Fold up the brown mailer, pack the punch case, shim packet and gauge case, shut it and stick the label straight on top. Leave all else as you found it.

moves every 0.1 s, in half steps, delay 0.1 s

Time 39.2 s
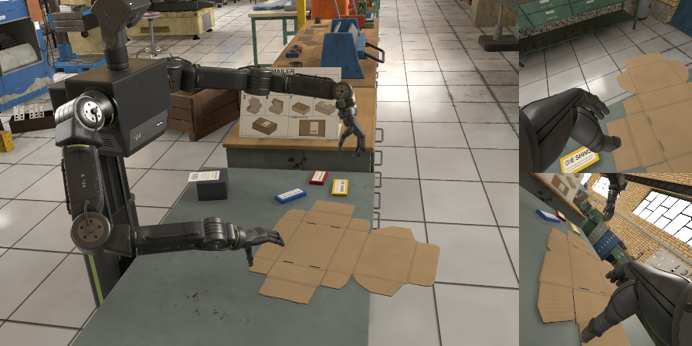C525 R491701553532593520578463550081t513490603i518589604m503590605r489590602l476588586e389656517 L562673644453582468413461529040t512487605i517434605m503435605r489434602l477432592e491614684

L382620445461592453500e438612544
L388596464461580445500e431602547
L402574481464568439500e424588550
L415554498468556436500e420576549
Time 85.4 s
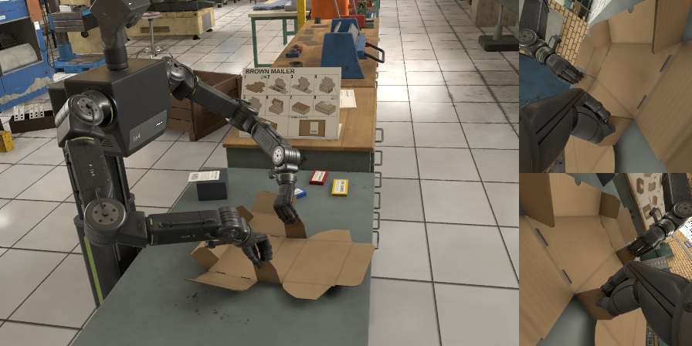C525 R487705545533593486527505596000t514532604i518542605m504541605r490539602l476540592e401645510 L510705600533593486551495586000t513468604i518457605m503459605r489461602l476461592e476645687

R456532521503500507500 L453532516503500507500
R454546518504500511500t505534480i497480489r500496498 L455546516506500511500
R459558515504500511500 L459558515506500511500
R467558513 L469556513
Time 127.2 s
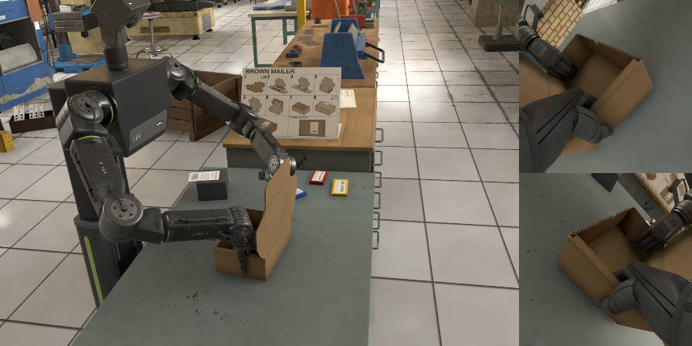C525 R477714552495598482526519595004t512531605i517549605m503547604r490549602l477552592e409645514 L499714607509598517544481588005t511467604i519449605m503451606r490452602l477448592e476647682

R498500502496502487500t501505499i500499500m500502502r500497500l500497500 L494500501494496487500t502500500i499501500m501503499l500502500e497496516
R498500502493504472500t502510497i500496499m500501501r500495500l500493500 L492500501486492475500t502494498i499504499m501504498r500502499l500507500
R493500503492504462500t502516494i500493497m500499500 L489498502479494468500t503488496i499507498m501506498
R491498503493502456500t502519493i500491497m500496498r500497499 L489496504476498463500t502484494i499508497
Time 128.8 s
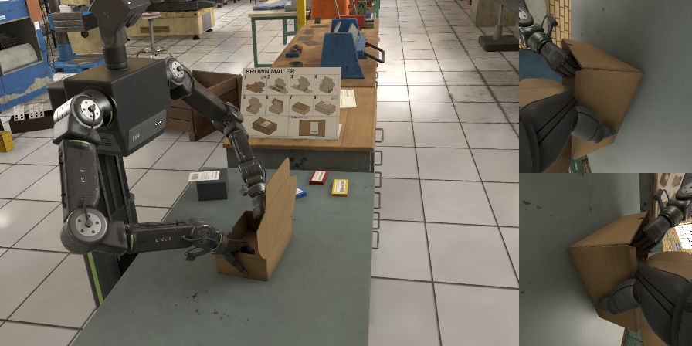C525 R478715552553580470535511593005t513530605i518547605m503547604r490546603l477545592e387651511 L498715606560579488534488593005t512470605i517452605m503453605r489453602l477455592e462652699

R496526499 L497526504
R496526499
Lr500501500
hold
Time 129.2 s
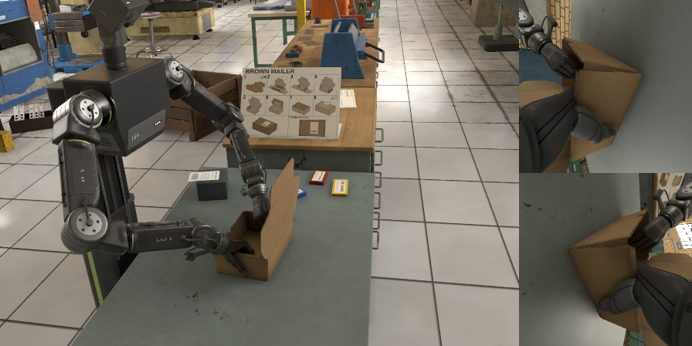C525 R478716552552580470535512593005t511530605i517547605m503547604r489546603l477545592e388650511 L498716606559580488535488593005t511471605i517453604m503454605r489454602l477455592e462652698

hold
R498510500500502490500t502510497i500497499r500498499 L499508504495498493500t502491497i500502499m500502499
R498494500502504490500t501500500i501500500m500499500r500500501 L497492504492496497500t501500500i500499500m500500501r500499500
R496478501508502499500t500499500i500501500m500501500r500501500l500501500 L497476504493500507500t500501500m500499500l500499500
R494462501515496509500t500499500i500502500m500502500r500501500l500502500 L495462505493504517500t500502500i500499500m500499500r500498500l500498500
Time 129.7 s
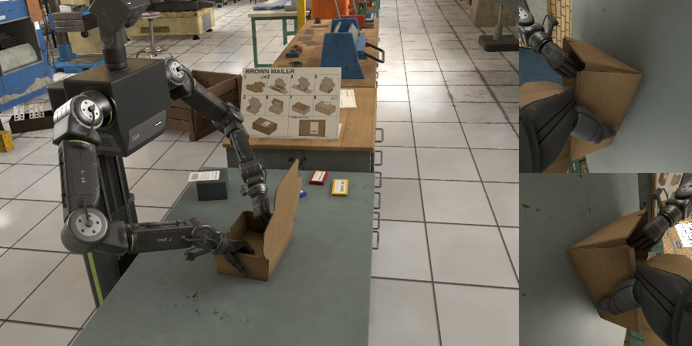C525 R478715552552581471536510593006t511529605i518548605m503548605r489546603l477545592e387651511 L498715606558581488534489594006t511472605i517452604m503453606r489454602l477455592e462652699

R492450501517494517500t499498500i499502500m500503500r500503500l500503500 L493450505498506524500t500502500i500498500m500498499r500498500l500497500
R490448500519496521500t500498500i500503500m500503500r500503499l500504500 L493448507501504529500t500502500i500497500m500498499r500497500l500496500
R490450500516498523500t500491499i500509500m500509500r500510499l500508500 L493450507503504529500t500507499i500490500m500491499r500490500l500491500
R489448502516498525500t501488499i500516500m500514500r500513499l499512500 L489450506505504529500t501511499i500483500m501487499r500485500l499487501
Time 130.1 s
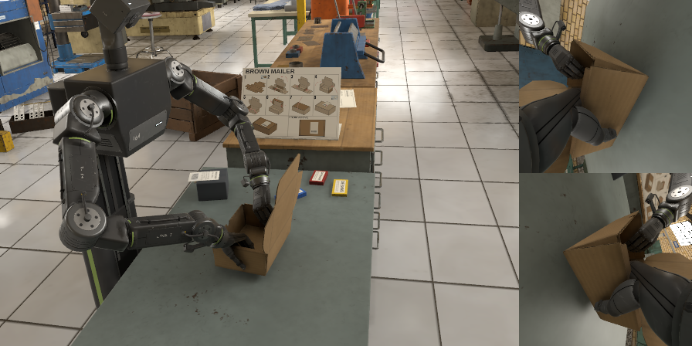C525 R476708553545587480534505594012t511526606i517552605m503551605r489550604l477548592e389644506 L497708607547587486537495593013t511474605i518449605m503450606r489451602l477452592e467646702

R485444505512498524500t501486499i500522499m501520499r501515499l500515501 L485444507505502527500t501514499i500478499m501481498l500483501
R480440509510498524500i499519498m501513500l500513500 L480440509508502524500t501510500i500481499m501485499r500490500l500489500
R476436508508498522500i500509499m500504500r500507500l501510499 L478436508508500524500i500490499m500494500r500494500l501491499
R476440508508500522500i500497501 L478440508508500522500i500503501m500501501r500496500
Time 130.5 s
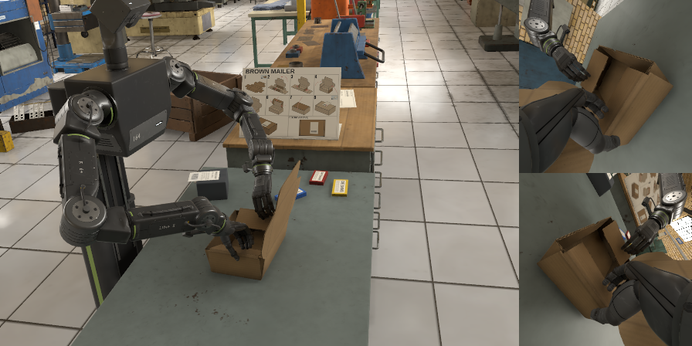C525 R474699554532594487533502595046t512513605i518574605m504570605r490565602l477564593e391639502 L494699608532594488538498592046t512487604i518426604m504431604r489436602l476435593e471639703

R485458505i500492501m500497500 L485458505505500515500i500508501
R491480503503500509500i500492501l500501500 L491478503i500508501
Li500505500
hold
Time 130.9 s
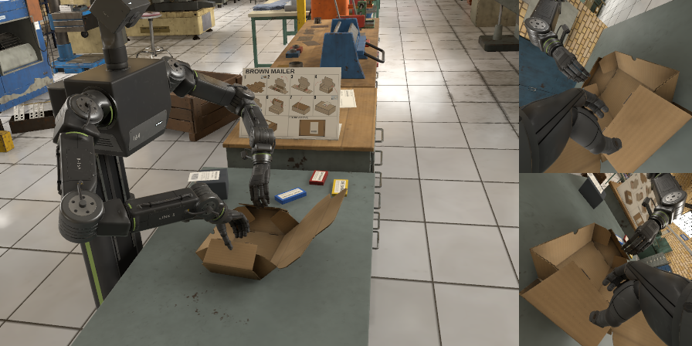C525 R471691555523597491532501595046t512511605i517570605m503568605r489568603l477570591e392635500 L491691609523597491538499592046t512489605i518430605m504432605r489432602l477430592e473636704

Li500501500
hold
hold
R500500502 L498502502
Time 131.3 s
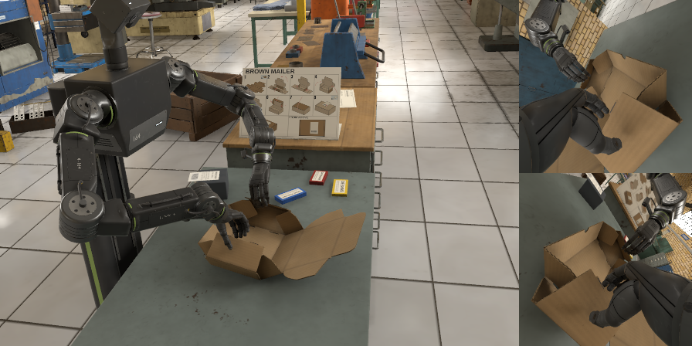C525 R471691555523597491532501595044t512511605i517567605m504568605r489568603l477570592e392635500 L491691609523597492539499592045t512489605i518432605m504432605r489432602l477430592e473636704

L500502502
hold
hold
hold
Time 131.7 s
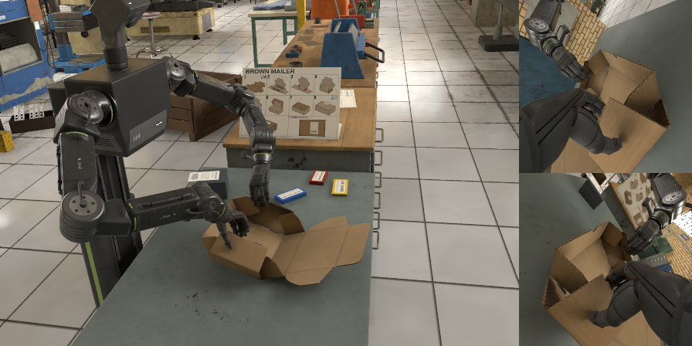C525 R471691555523597491532501595045t512510605i517567605m504568605r489568603l477570592e392635501 L492691609523597492539499592045t512489605i518432605m504432605r489432602l477430592e473636704

R498504500506502513500t500495500i500506500m500506500r500506500l500506500 L496504501504494513500t500505500i500494500m500494500r500494500l500494500
R500510498512506524500t500494500i500507500m500507500 L493508503508490526500t500506500r500493500
R500512498515506533500 L493512503512486535500
R500514498515506533500l500501500 L495516503512486535500i500498500m500498500l500499500
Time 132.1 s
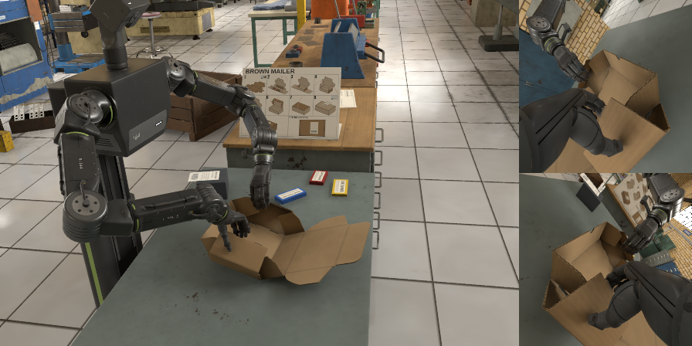C525 R471692555513599495534500594054t512506605i517573605m504573605r489573603l477576591e394635501 L491692610514599495535500594054t512494605i518427605m504427605r489427602l477424592e474636703

R498524498510504524500 L495524503508490526500
R496532497504504513500 L497532506
R489526482497502506500 L504526521506498503500
R484512463491500503500e492488490 L511512541509500497500
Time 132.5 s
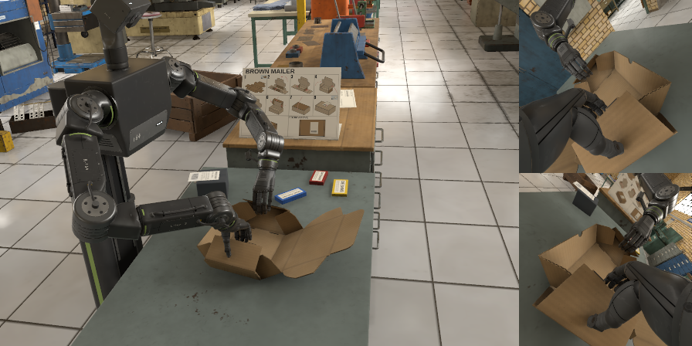C525 R470697554500600500536500593057t512505605i517574605m504574605r489574603l477576591e397637503 L490697610500600500530500595057t512495605i518426605m504426605r489426602l477424591e474638700

R478502439489500502500e481476480 L520504560511500496500
R474502427489500504500 L524502573511500496500
R471510422489500504500 L525510579511500496500
R471518422489500504500 L525516579511500496500
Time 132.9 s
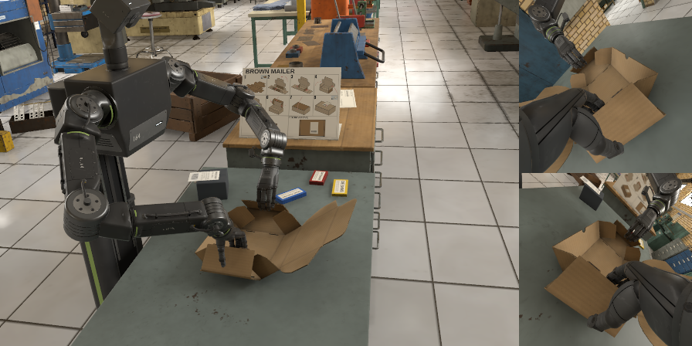C525 R466698543498600494536506593057t512505605i517574605m504574605r489574603l477576591e394634501 L494698621502600506530493595057t512495605i518426605m504426605r489426602l477424591e473635704

R471526424489500504500 L525526577511500496500
R472530426489500504500 L526530575511500496500
R472534428491500505500 L524534573511500498500
R473534430491500503500 L523534569509500497500
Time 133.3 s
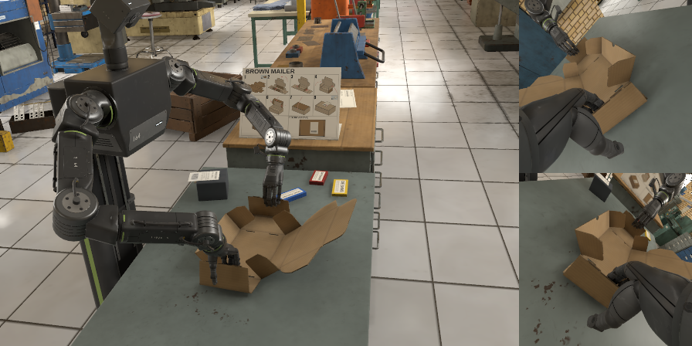C525 R462703529495599488536513592057t512505605i517574605m504574605r489574603l477576591e390632499 L499703635504599512530487595057t512495605i518426605m504426605r489426602l477424591e470632710

R476536437493500503500 L521538565
R479538446494500501500 L517538556505500497500
R484534461m500499500 L513534543504500499500
R488528474i501499500 L509526530m499501500
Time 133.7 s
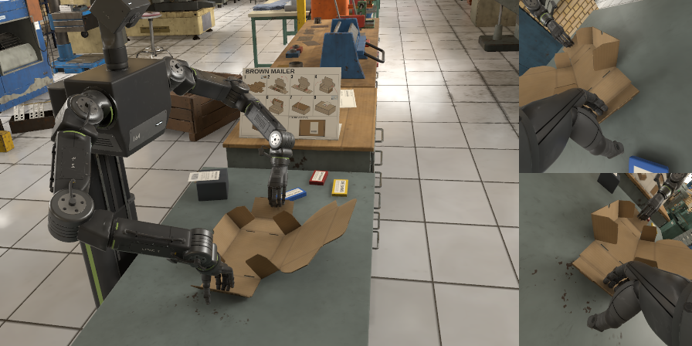C525 R458709519494599485536517592058t512505605i517575605m504576605r489574603l477576591e387633498 L502709646505599516529483594058t512495605i518426605m504425605r489426602l477424591e468631713

R492516486 L504516515
R497504495m500498501 L499504504
R502478511502500500500 L494480489498500502500
R508456526507500497500m500498501 L488456474493500503500e507480505
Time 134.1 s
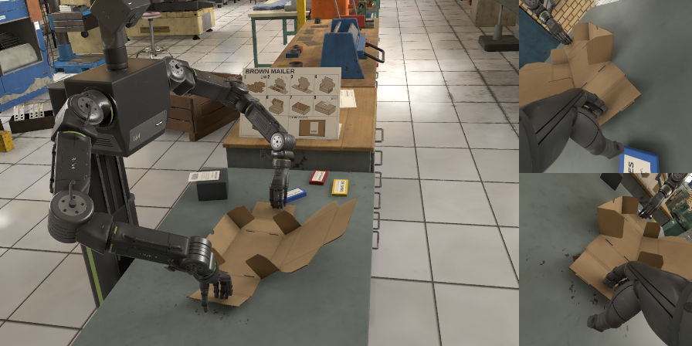C525 R457712516494599484536517592058t512504605i518574605m504575605r489574603l477576591e387634499 L503712648505598517529483594057t512495605i518426605m503425605r489426602l477424591e468632713

R515436545513500494500 L483436456487500504500m500501501e507478505
R517426556517500493500i499500500m500499500 L479424446481500505500
R517410554519500493500m500500499 L479410448479500506500m501500500
R513406545519500493500m500501499 L483406456479500506500
